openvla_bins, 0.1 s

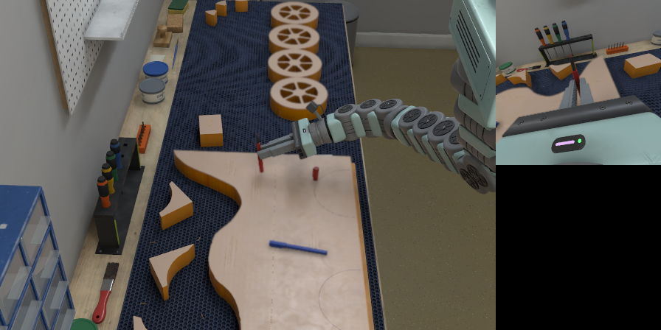R 41 -36 1806, -93 31 21, -4 -65 76, 10. Base. Camera 1269, 0 -77 -64

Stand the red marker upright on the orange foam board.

130 129 128 128 125 132 0 128 128 128
